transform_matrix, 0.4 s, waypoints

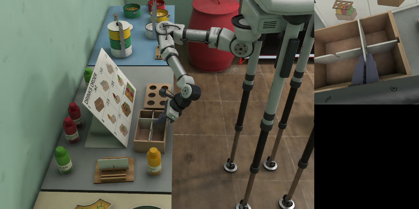R 641 185 70, 62 -11 -78, -16 -99 0, 2. Base. Camera 687 1226 1065, -3 -76 -65, -100 7 -3
matrix: 0.766 -0.164 0.622 0.641 -0.126 -0.986 -0.105 0.185 0.631 0.002 -0.776 0.070; gripper: 0.002
base: 0.000 0.000 0.000

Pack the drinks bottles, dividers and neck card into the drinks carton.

matrix: 0.767 -0.153 0.623 0.641 -0.123 -0.988 -0.091 0.185 0.629 -0.007 -0.777 0.058; gripper: 0.000
